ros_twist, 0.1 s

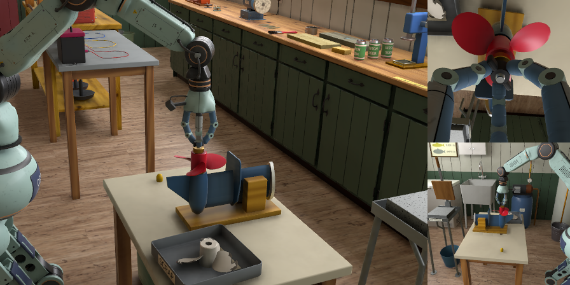R 534 -187 256, 1 0 -100, 25 97 0, 19, tips 0 -17 147, 16 9 147, -15 9 146. Base. Camera 217 -1551 796, 24 90 -36, 97 -24 3

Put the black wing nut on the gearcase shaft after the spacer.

twist: {linear: {x: 0.000, y: 0.000, z: 0.000}, angular: {x: 0.00, y: 0.00, z: 0.00}}
gripper: {position: 0.004}
thumb: {thumb_x: 0.000, thumb_y: 0.000, thumb_z: 0.000}
index: {index_x: 0.000, index_y: 0.000, index_z: 0.000}
middle: {middle_x: 0.000, middle_y: 0.000, middle_z: 0.000}
cmd_vel: {linear: {x: 0.000, y: 0.000}, angular: {z: 0.00}}
